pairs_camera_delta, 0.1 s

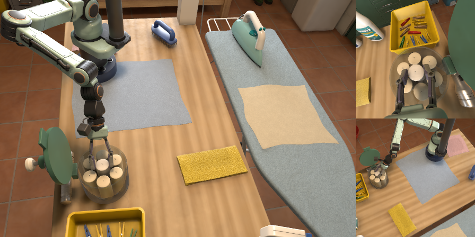R -214 124 798, 7 98 21, -98 11 -17, 37. Camera 1741, 9 -60 -80

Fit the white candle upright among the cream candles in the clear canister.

position x=-1 y=+8 z=+11 grip=-37
